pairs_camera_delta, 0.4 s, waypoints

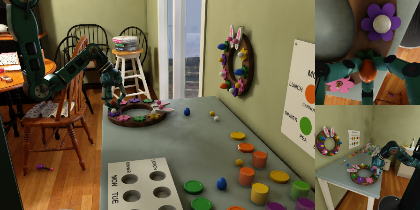R -198 -7 1304, 3 93 37, -100 0 10, 20, tips 0 -18 151, 16 9 151, -16 9 151. Base. Camera 521, -2 -93 -37

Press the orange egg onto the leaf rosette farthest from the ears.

position x=+0 y=-2 z=+0 rotation rx=-0.4 ry=-0.3 rz=+0.7 grip=-15 thumb thumb_x=+0 thumb_y=+26 thumb_z=-15 index index_x=-33 index_y=-19 index_z=-25 middle middle_x=+33 middle_y=-18 middle_z=-25 | base forward=+0 left=+0 turn_left=+0.0
